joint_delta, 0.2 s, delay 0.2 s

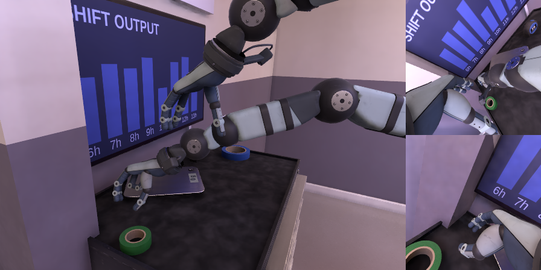R joints 111 -18 15 46 0 -10 21, 715 99 54, 16 44 -88, 98 5 20, 36, tips 13 15 104, 20 63 105, 5 64 105, -9 34 55. L joints 149 10 52 85 58 -24 -15, 555 78 246, 0 0 -100, -100 0 0, 81, tips 13 10 103, 18 -89 104, 3 -89 105, -11 -90 102. Torso joints 745. Camera 352 440 357, 44 -85 -29, -88 -47 2

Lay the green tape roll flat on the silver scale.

R525502507548488522496501t500500500i500500500m500500500r500500500 L500500500501500500500500
